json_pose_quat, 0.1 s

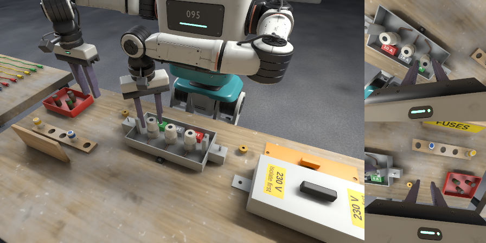R 435 -252 128, 1 0 -100, 4 -100 0, 36. L 425 -20 75, 0 0 -100, 70 -72 0, 44. Base. Camera 807 294 521, -65 -34 -68, -45 89 -2
{"right": {"position": [0.435, -0.252, 0.128], "rotation": [0.001, -1.000, -0.022, -0.003], "gripper": 0.036}, "left": {"position": [0.425, -0.020, 0.075], "rotation": [0.002, -0.927, -0.375, 0.001], "gripper": 0.044}, "base": [0.000, 0.000, 0.000]}

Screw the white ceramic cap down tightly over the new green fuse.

{"left": {"rotation": [0.000, -0.809, -0.588, -0.003]}}
